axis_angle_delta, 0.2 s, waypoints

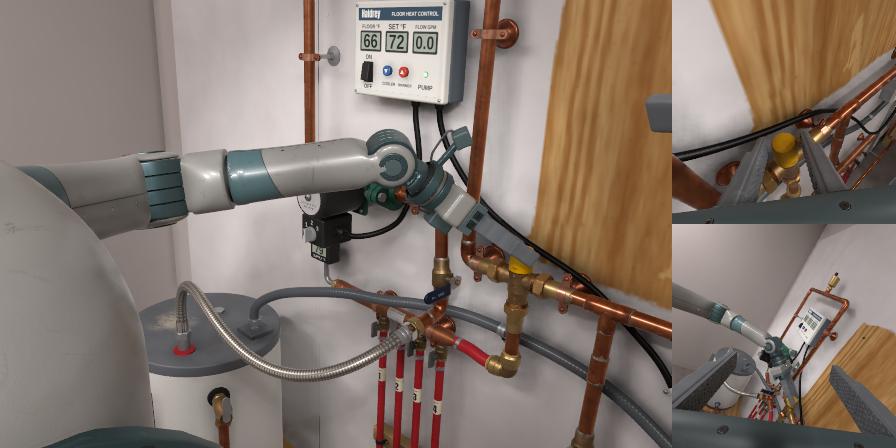R 560 -119 1454, 26 96 -13, 91 -20 37, 128. L 853 202 1153, 68 -46 -58, -56 -83 0, 45. Camera 66 -263 1484, 63 71 -32, 75 -66 1

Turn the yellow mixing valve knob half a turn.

right position: 0.0 0.0 0.0
left position: 0.0 -0.1 0.0; rotation: -0.21 0.98 -0.06 0.1
